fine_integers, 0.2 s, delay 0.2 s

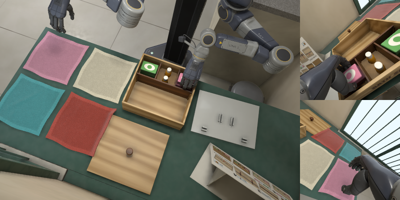R 439 -432 243, 0 0 -100, 100 0 0, 62, tips 15 8 125, 21 85 125, 4 86 125, -12 86 122, -28 89 109. L 385 146 95, -1 0 -100, -100 0 1, 46, tips 14 -17 124, 21 -78 125, 4 -77 125, -13 -76 122, -27 -73 109. Base. Camera 949 132 1130, -35 -9 -93, -40 91 7
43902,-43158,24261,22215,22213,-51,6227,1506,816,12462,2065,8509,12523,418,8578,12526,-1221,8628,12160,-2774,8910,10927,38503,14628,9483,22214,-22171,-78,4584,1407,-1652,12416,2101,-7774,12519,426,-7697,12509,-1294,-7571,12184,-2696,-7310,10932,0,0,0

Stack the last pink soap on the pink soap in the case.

43909,-43178,24250,22210,22207,-52,6268,1521,787,12463,2073,8490,12588,419,8596,12528,-1225,8610,12159,-2787,9025,10923,38590,14671,9166,22221,-22176,-76,4915,1411,-1389,12426,2122,-8002,12530,415,-7922,12534,-1265,-7802,12189,-2696,-7610,10932,-8,-1,0
